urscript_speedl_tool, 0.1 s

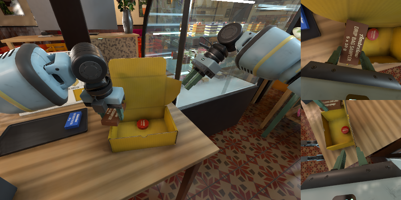R 148 215 432, -59 80 -6, -9 0 100, 32. L -136 280 313, 1 97 23, 100 1 -9, 55. Base. Camera 406, 0 56 83, 100 0 0

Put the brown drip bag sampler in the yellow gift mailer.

speedl(in_tool([0.000, 0.000, 0.000, 0.00, 0.00, 0.00]), a=5) # right
rq_move(180) # right
speedl(in_tool([0.041, 0.290, 0.025, 0.12, -0.02, -0.40]), a=5) # left
rq_move(130) # left
set_base([0.000, 0.000, 0.00])
